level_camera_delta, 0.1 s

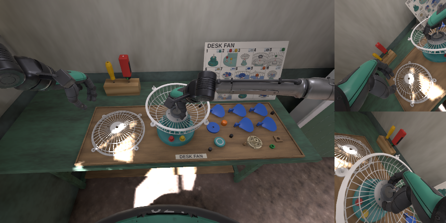R 40 447 378, 2 100 -1, -50 2 87, 55, tips 15 13 124, 24 83 125, 7 83 125, -10 40 62, -21 39 55. L -254 336 322, 0 100 0, -22 0 -98, 23, tips 15 -28 124, 24 -66 125, 7 -65 126, -10 -40 66, -21 -39 60. Base. Head 0 49. Camera 1426, 0 77 64, 100 0 0

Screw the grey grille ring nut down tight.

R500499501500458502491t500505500i500495500m500496500r500500504l501499504 L500500500500500500499t500500500m500500500r500499500l500500499 B500500500 E500500
